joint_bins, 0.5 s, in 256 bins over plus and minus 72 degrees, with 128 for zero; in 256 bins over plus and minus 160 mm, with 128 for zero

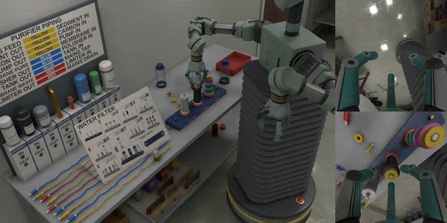R joints 84 48 -81 122 -131 118 79, 417 -214 966, 0 0 -100, -69 72 0, 48, tips 0 -32 147, 28 16 147, -28 17 147. L joints 131 79 -105 115 -127 141 -67, 346 434 1121, 1 0 -100, 64 -77 1, 69, tips 0 43 147, 37 -21 147, -37 -21 147. Torso joints 374. Base. Camera 972 1311 2017, -19 -77 -60, -96 29 -6

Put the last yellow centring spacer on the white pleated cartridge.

130 133 124 109 129 123 107 86 128 128 128 128 128 128 128 128 128 128 128 128 128 128 128 128 125 128 128 128 128 128 128 128 128 128 128 128 128 128
